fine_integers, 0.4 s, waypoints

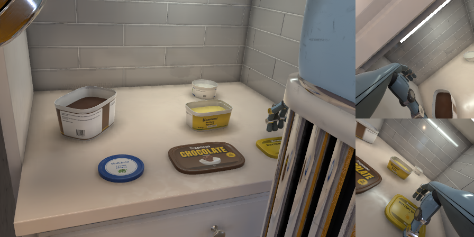R 373 -170 928, 0 0 -100, 100 0 0, 101, tips 16 30 126, 25 147 128, 6 148 127, -11 149 122, -28 151 106. L 518 300 1250, 0 0 -100, -100 0 0, 108, tips 16 -23 126, 25 -155 127, 7 -155 127, -11 -156 122, -28 -156 103. Camera -215 353 1284, 85 -33 -41, -33 -94 7
37292,-17041,92829,-22212,-22207,24,10066,1615,3032,12606,2483,14735,12771,645,14761,12698,-1135,14886,12237,-2795,15143,10622,51820,29988,125046,22205,-22211,-4,10800,1608,-2274,12631,2491,-15524,12731,650,-15512,12729,-1140,-15584,12245,-2793,-15578,10306

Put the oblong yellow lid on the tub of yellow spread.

37275,-17075,91050,-22218,-22208,7,10146,1629,3017,12617,2480,14661,12838,646,14781,12696,-1140,14892,12248,-2794,15133,10629,51827,29954,125024,22205,-22213,-4,10800,1608,-2274,12631,2491,-15524,12731,650,-15512,12729,-1140,-15584,12245,-2793,-15578,10306
